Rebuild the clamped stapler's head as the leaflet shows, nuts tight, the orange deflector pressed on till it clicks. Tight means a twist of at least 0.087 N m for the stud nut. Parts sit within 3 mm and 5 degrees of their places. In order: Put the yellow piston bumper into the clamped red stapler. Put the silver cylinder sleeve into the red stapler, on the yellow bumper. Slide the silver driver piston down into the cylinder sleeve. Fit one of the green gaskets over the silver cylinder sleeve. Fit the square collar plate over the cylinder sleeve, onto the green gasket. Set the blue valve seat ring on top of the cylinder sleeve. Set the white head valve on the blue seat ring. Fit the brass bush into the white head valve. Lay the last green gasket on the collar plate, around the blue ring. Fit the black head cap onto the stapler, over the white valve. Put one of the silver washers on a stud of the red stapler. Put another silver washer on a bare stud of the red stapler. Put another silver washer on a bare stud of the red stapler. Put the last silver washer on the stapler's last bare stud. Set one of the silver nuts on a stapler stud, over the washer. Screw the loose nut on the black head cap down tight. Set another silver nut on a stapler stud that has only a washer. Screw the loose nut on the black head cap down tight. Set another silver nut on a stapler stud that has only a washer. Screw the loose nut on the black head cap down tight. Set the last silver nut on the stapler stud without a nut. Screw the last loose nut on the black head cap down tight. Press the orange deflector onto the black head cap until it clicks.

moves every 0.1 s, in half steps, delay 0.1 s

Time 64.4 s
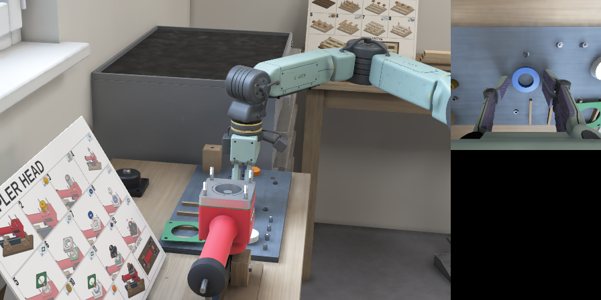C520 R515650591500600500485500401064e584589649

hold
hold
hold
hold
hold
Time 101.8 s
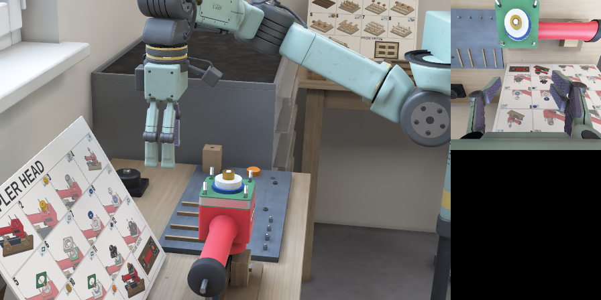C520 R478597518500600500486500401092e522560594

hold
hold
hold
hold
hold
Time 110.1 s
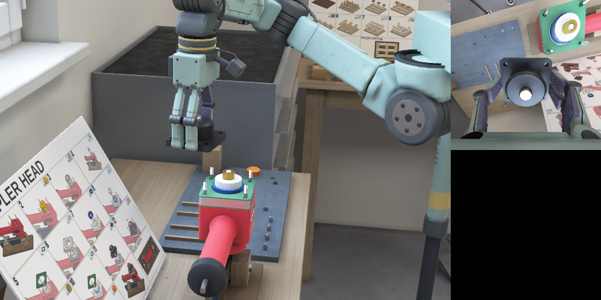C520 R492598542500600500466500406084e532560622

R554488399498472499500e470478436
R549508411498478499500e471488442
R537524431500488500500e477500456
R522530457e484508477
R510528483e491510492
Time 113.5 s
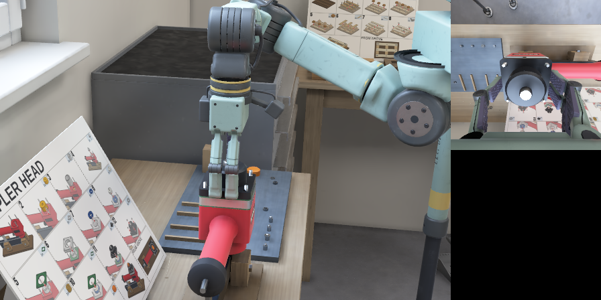C520 R505609519500600500485500401084e521561607

R500500500500500500510
R502500501500500500507
hold
R500500500
hold
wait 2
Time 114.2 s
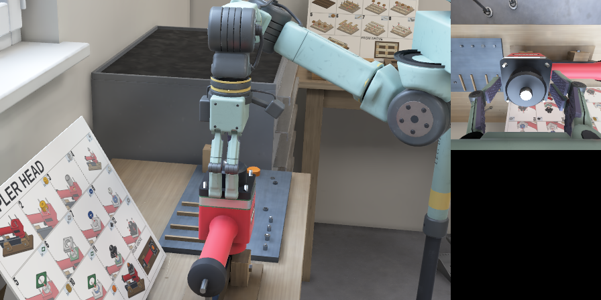C520 R505609519500600500485500401091e521561607

R500484500
R500466500
R500440500
R502426501
R500434500
R500456500
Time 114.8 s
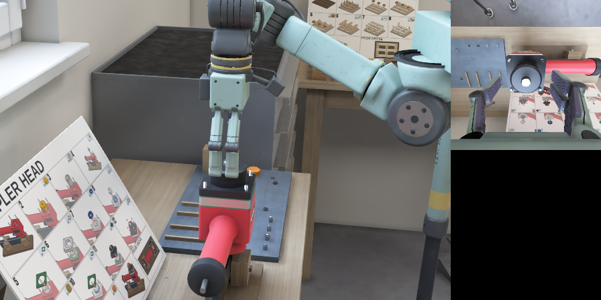C520 R505598519500600500485500401091e523557605

R500478500
hold
hold
hold
B496500500
B483501500
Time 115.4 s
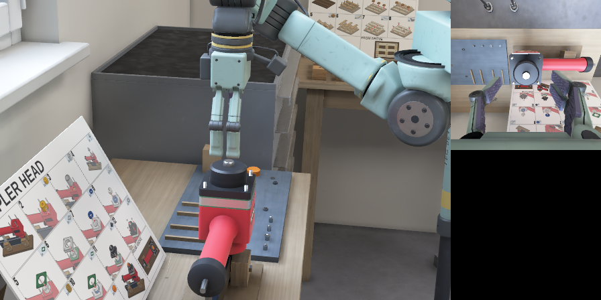C520 R505592519500600500485500401091e524554604

B467502500
B455503500
B453503500
B459503500
B474502500
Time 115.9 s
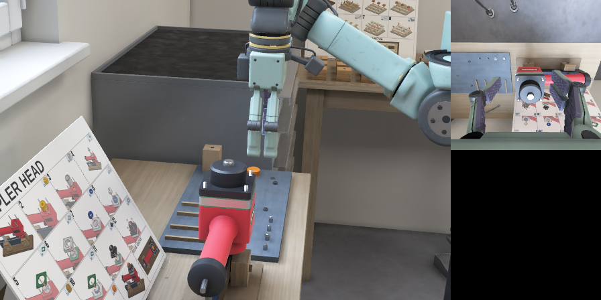C520 R522592520500600500485500401091e540554605

hold
hold
hold
hold
hold
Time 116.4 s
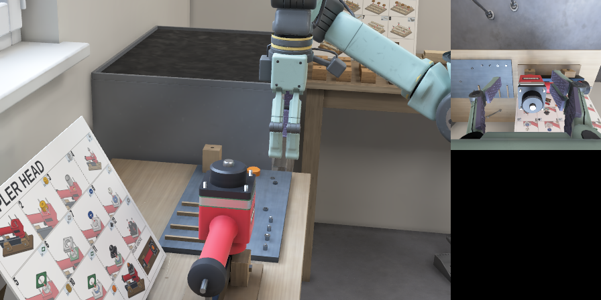C520 R527593520500600500485500401091e547554605

hold
hold
hold
R500504512500500500460
R499510525500500500460
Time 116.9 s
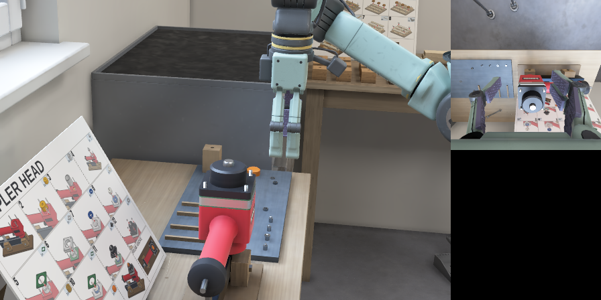C520 R528592520500600500485500401091e547554605

R497528545500500500460
R498550559
R498576571
R496594574
R497604572
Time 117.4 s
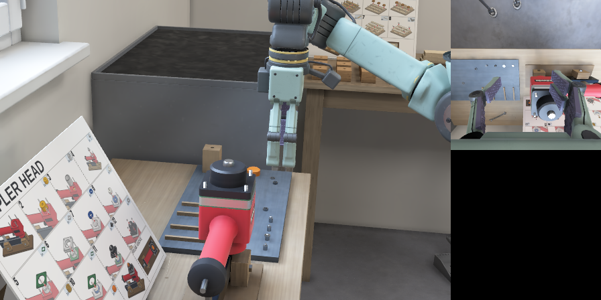C520 R528602532500600500485500401090e550561617

R498606568500500500460
R498606563500500500460
R499606557500500500460
R498598547500500500460
R499586538502500501468
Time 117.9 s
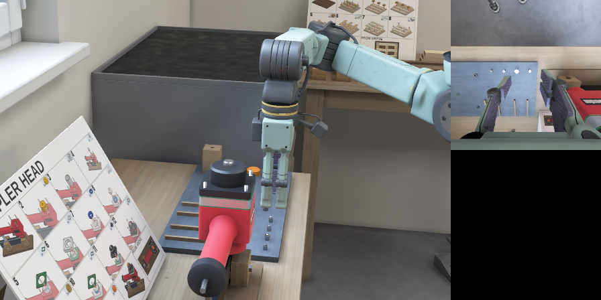C520 R527630549500600500485500401051e558578634

R500560523
R500536512500500500500
R500516504
hold
hold
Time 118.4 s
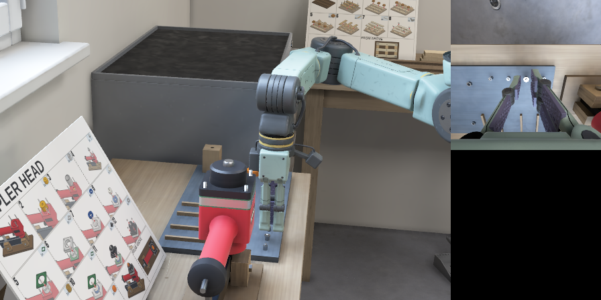C520 R527644555500600500485500401019e561586639

R500500500
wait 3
R498510499
R498520499
R498526499
R498522499
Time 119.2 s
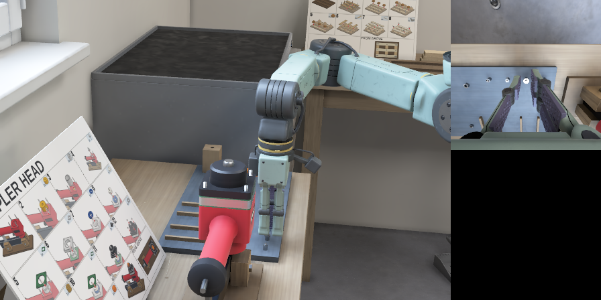C520 R527647555500600500485500401019e561587638

R500514500
hold
R500500500
R500500500500500500481
hold
hold
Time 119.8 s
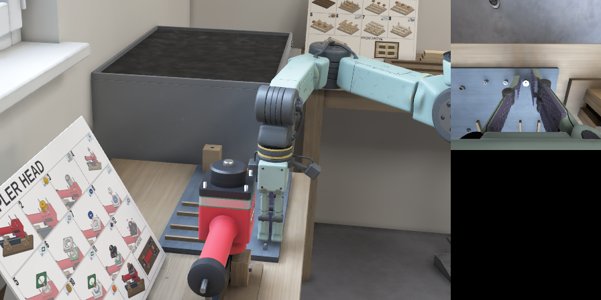C520 R527649555500600500485500401019e561589638

hold
hold
hold
hold
hold
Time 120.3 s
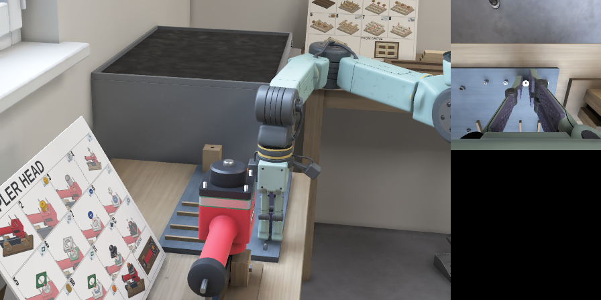C520 R527649555500600500485500401011e561589638

hold
hold
R500488500
R500472500
R499446497
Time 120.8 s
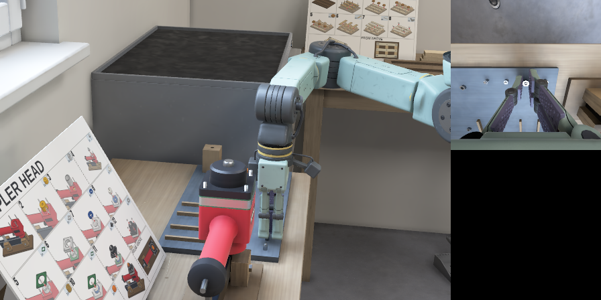C520 R527648555500600500485500401011e561588638

R498422492
R496398484500502500500
R493388473
R487384458500504500500
R484388444
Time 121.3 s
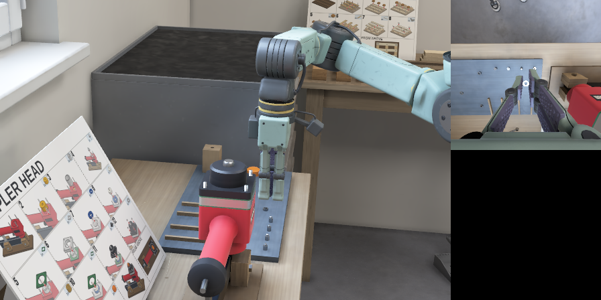C520 R525624551500600500484500401011e559577635

R480398431500504500500
R478404418500504500500
R474420409500504500500
R471434398500504500500
R471456391500504500500
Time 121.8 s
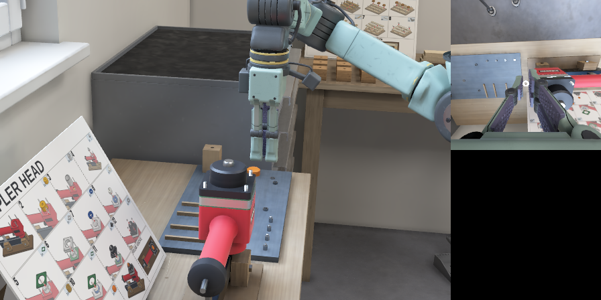C520 R519599531500600500480500402011e549562616

R471480395
R475510416499502502500
R483534442
R490542469
R494534490
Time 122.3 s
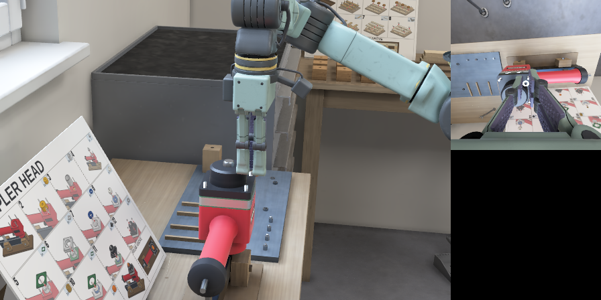C520 R514599510501600500478501402011e540558594

R498520499
hold
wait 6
R501502503
R501504503
R502508501
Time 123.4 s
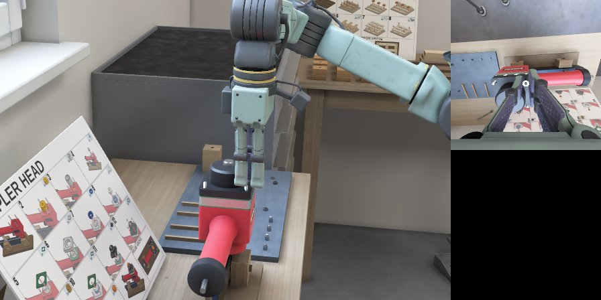C520 R513603509500600500478500402011e539560594

R500510500e502496501
R500512500
R500510500
R500510500
R500508500
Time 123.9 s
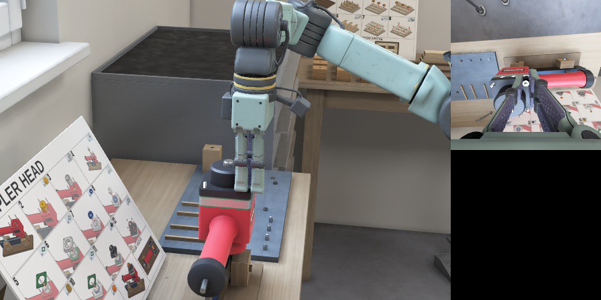C520 R513605509500600500478500402011e540560594

hold
hold
R500502500500500500510
R500502500500500500505
hold
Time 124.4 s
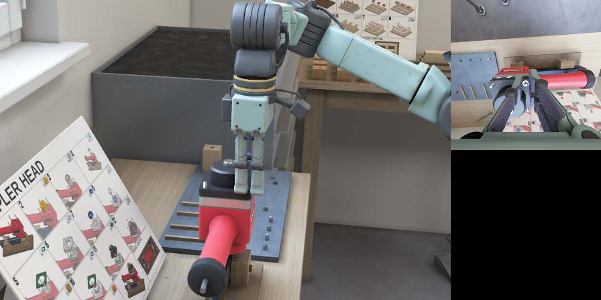C520 R513606509500600500478500402014e540560594

hold
hold
hold
R500490500
R500474500
R500450500
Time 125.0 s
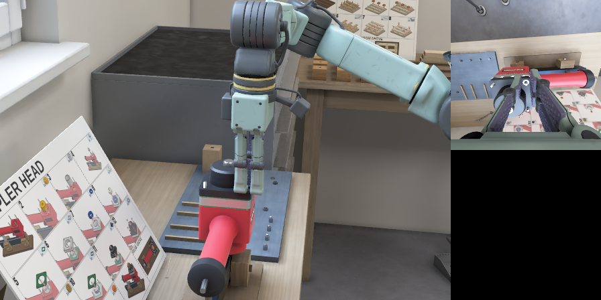C520 R513605509500600500478500402016e540560594

R501434503500502500500
R502418517500506500500
R504414537500510500506
R509428568500516500500
R513452593500524500500
